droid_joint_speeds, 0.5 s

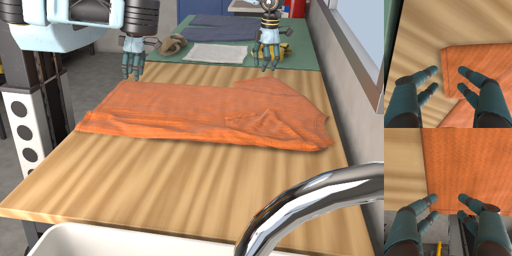R joints 82 -15 -100 103 -94 81 22, 178 140 893, -12 0 -99, 11 -99 -1, 36, tips 19 -26 131, 19 26 131, -19 26 131, -19 -26 131. L joints 90 31 -108 46 -77 79 -46, 610 307 900, -3 -1 -100, 50 -86 -1, 36, tips 18 26 131, 19 -26 131, -19 -26 131, -19 26 131. Torso joints 703. Base. Camera 674 -1006 1335, -22 86 -47, 97 24 -1

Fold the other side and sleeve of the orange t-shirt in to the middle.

[-0.09, -0.13, -0.02, -0.20, 0.05, -0.02, 0.02, 0.68, 0.000, 0.000, 0.000, 0.000, 0.000, 0.000, 0.000, 0.000, 0.000, 0.000, 0.000, 0.000, -0.07, -0.06, 0.01, -0.13, 0.00, -0.07, 0.05, 0.68, 0.000, 0.000, 0.000, 0.000, 0.000, 0.000, 0.000, 0.000, 0.000, 0.000, 0.000, 0.000, 0.000, 0.000, 0.000, 0.000]
